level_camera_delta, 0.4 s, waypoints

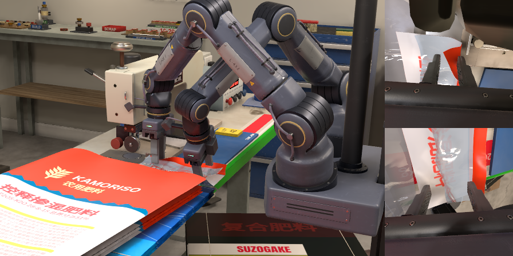R 44 557 1531, 17 90 40, 36 -43 83, 61. L -86 556 1630, 0 100 -1, 39 1 92, 28. Base. Camera 586, 1 28 96, 100 -2 0

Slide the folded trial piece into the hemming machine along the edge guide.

R501503501500500500501 L499501497512500495499 B500500500
